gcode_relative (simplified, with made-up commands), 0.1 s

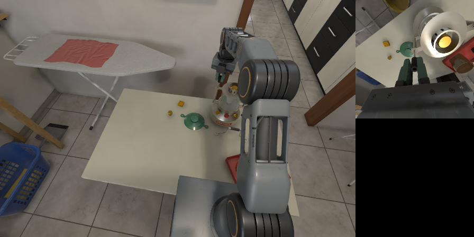R 627 68 286, 0 0 -100, -33 -94 0, 14. Base. Camera 11 177 812, 56 8 -83, 15 -99 0

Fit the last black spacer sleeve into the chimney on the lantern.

G91 G1 X0.1 Y-0.9 Z-2.8 A0.0 B0.0 C0.0 S0.0
